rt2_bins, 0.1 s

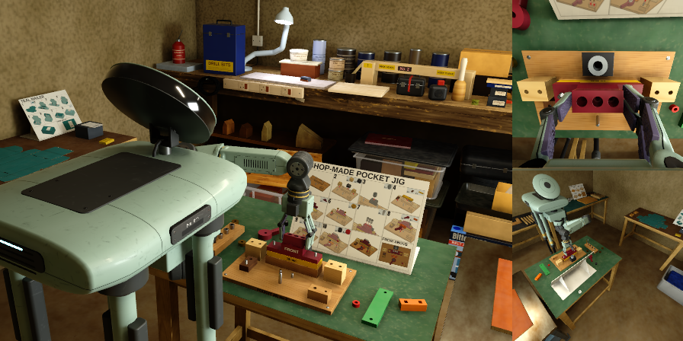R 588 -138 953, 0 1 -100, 2 -100 -1, 78. Base. Camera -629 -658 1691, 82 45 -36, 49 -87 2

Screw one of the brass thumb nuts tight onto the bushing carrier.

0 128 128 137 128 128 128 88 128 128 128
